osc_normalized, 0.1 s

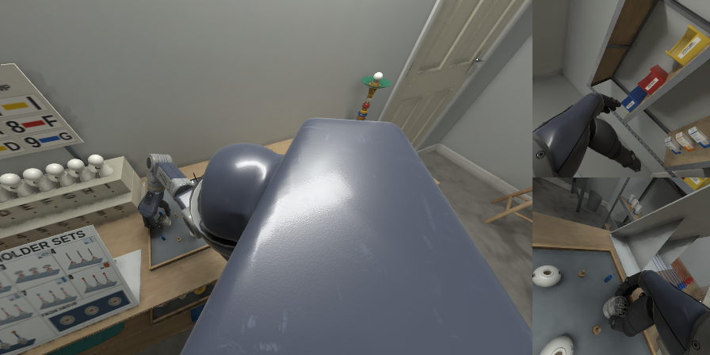R 499 -408 48, 0 0 -100, 30 95 0, 35, tips 15 19 124, 24 68 125, 7 71 125, -10 41 66, -21 39 60. L 398 457 392, 34 71 -62, -45 -46 -77, 96, tips 15 12 123, 21 -106 124, 4 -106 125, -13 -107 122, -28 -104 102. Base. Head -83 48. Camera 42 -79 719, 8 -67 -74, -99 -12 0

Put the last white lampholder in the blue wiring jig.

[0.000, 0.000, 0.000, 0.000, 0.000, 0.000, 0.61, 0.003, 0.068, -0.015, -0.005, -0.017, -0.008, -0.003, -0.036, -0.012, 0.000, 0.000, -0.013, 0.004, 0.000, -0.014, 0.000, 0.000, 0.000, 0.000, 0.000, 0.000, -1.00, 0.000, 0.000, 0.000, 0.000, 0.000, 0.000, 0.000, 0.000, 0.000, 0.000, 0.000, 0.000, 0.000, 0.000, 0.000, 0.000, 0.000, 0.000, 0.000, 0.000]
